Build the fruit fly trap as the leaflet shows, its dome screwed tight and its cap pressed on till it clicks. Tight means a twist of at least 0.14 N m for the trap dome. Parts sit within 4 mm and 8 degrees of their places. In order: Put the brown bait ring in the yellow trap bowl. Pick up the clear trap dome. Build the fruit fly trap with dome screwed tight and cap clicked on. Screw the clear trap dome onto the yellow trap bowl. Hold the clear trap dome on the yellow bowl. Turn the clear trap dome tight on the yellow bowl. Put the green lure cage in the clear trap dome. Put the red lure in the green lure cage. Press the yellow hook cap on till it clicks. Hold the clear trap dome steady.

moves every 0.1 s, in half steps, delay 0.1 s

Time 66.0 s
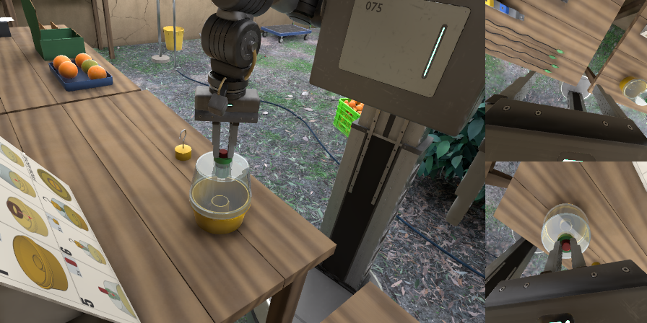C534 R501585388500600500400500492017e470492434 L567545297500600500426500567110e625468319

hold
hold
R500500500500500500510
R500500500500500500509
hold
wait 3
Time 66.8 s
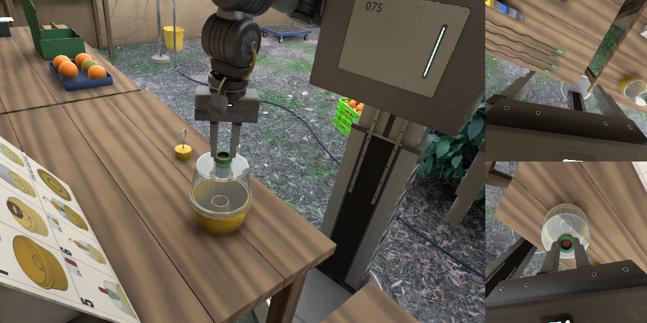C534 R501586388500600500400500492026e470492434 L567545297500600500426500567110e625468319

R500494503
R496482507
R490474518
R485474534e488478540
R475480552500500500540e480480556
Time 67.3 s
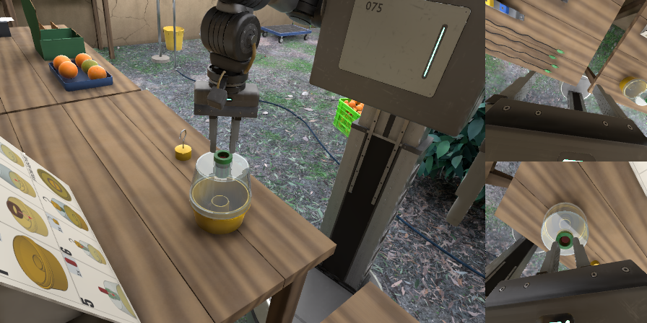C534 R500581391500600500400500492026e469489439 L567545297500600500426500567110e625468319

R468486567e471488570
R461500579e465500580
R456516588e462516588
R454530594e461526595
R453534596e465530600
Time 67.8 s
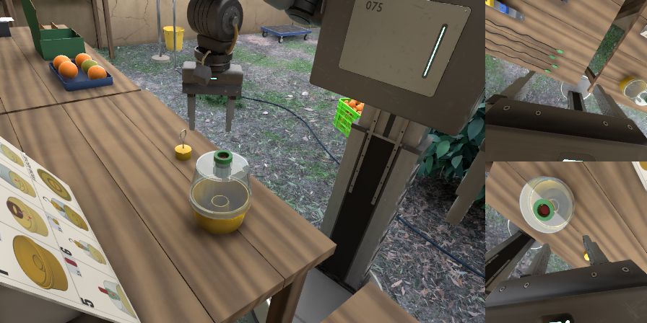C534 R491582409500600500400500491066e460490459 L567545297500600500426500567110e625468319

R453536596e470536600
R456536595e477536600
R457540594e482540604
R458542587500502500500e490544598
R462544578e495544589
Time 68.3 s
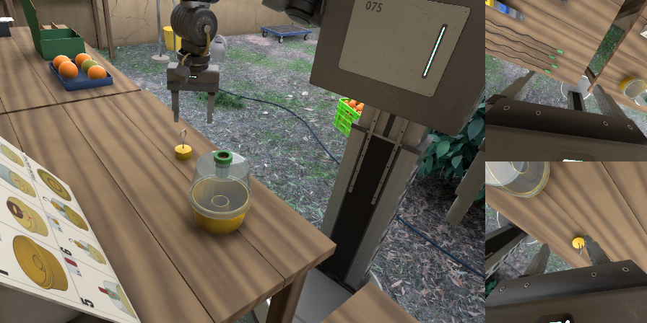C534 R479591432500600500400500491066e455500485 L567545297500600500426500567110e625468319

R468540564
R476534548
R483528533
R490520518
hold
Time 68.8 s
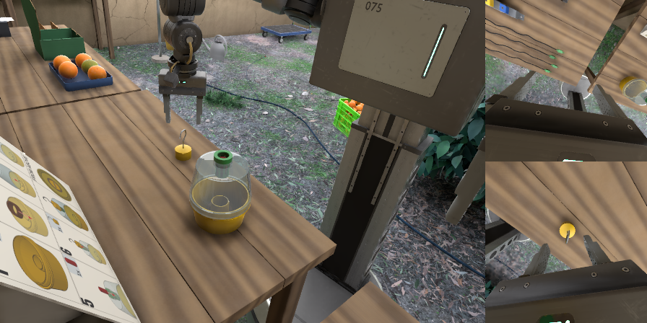C534 R473600446500600500400500492066e455508499 L567545297500600500426500567110e625468319

hold
hold
hold
hold
R502516501
R500536500
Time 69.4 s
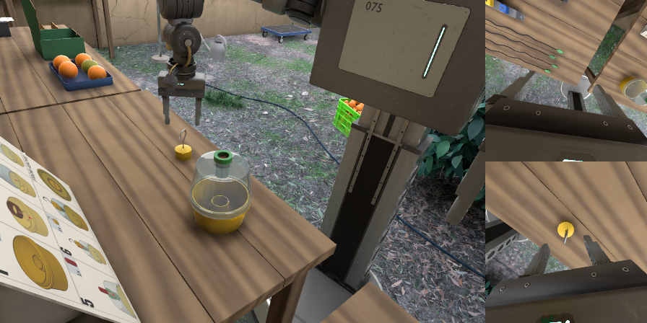C534 R473602446500600500400500492066e454509498 L567545297500600500426500567110e625468319

R501562498
R500580497e491558482
R500588500
R500582500
R502562501
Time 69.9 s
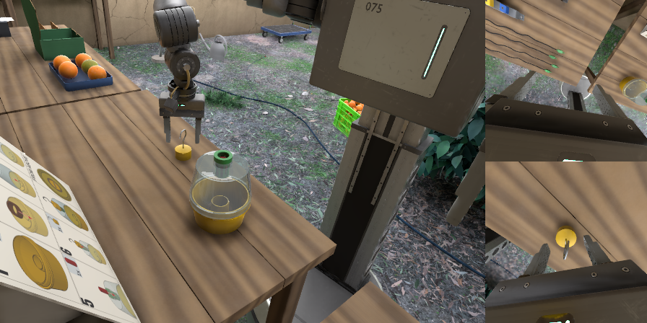C534 R473619446500600500400500492066e452521494 L567545297500600500426500567110e625468319

R502540501
R500518500
hold
hold
R500500500500500500470
hold
